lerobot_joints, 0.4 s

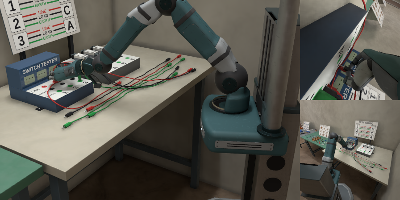R joints 10 35 105 -36 -79, 748 -151 89, 64 -71 -30, 75 67 0, 2, tips 17 33 107, 19 54 108, 7 45 63. Torso joints 477. Base. Camera 203 1272 667, 10 -90 -43, -99 -11 -1
{"j1.pos": 9.9, "j2.pos": 35.2, "j3.pos": 104.9, "j4.pos": -36.3, "j5.pos": -79.0, "grip.pos": 2, "thumb_x.pos": 17.4, "thumb_y.pos": 33.0, "thumb_z.pos": 107.1, "index_x.pos": 18.8, "index_y.pos": 54.2, "index_z.pos": 108.2, "middle_x.pos": 6.6, "middle_y.pos": 45.1, "middle_z.pos": 62.5, "t1.pos": 476.6, "forward.pos": 0.0, "left.pos": 0.0, "turn_left.pos": 0.0}

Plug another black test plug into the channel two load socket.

{"j1.pos": 9.7, "j2.pos": 32.7, "j3.pos": 107.8, "j4.pos": -36.6, "j5.pos": -78.9, "grip.pos": 0, "thumb_x.pos": 16.8, "thumb_y.pos": 37.2, "thumb_z.pos": 102.9, "index_x.pos": 20.9, "index_y.pos": 44.0, "index_z.pos": 102.2, "middle_x.pos": 6.6, "middle_y.pos": 44.4, "middle_z.pos": 62.7, "t1.pos": 476.6, "forward.pos": 0.0, "left.pos": 0.0, "turn_left.pos": 0.0}
